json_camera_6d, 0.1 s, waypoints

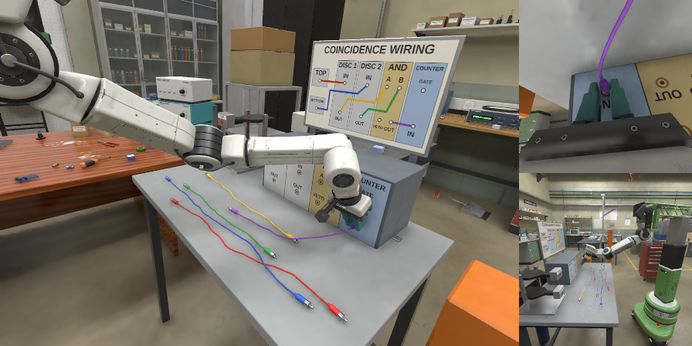R 268 139 727, 37 66 65, -64 -33 70, 20. Base. Camera 457, 5 -92 -39
{"arm": {"position": [0.268, 0.139, 0.727], "rotation": [-0.674, 0.675, -0.300, -0.639, -0.327, 0.696], "gripper": 0.020}, "base": [0.000, 0.000, 0.000]}

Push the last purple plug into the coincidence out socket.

{"arm": {"position": [0.243, 0.125, 0.707], "rotation": [-0.675, 0.673, -0.302, -0.639, -0.327, 0.696], "gripper": 0.020}, "base": [0.000, 0.000, 0.000]}
